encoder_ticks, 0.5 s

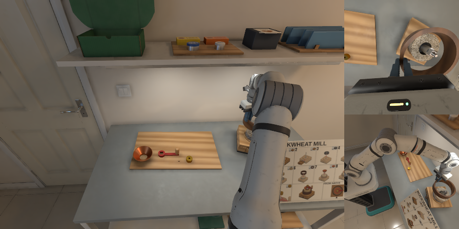R joints 25 45 67 -4 66 -34, 667 -295 240, 1 -7 -100, 18 -98 7, 10. Torso joints 599. Base. Camera 10 147 784, 79 -3 -61, -3 -100 0
2330,2556,2815,2007,2795,1662,10,599,0,0,2048

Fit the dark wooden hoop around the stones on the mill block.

2364,2621,2735,2050,2836,1611,0,599,0,0,2048
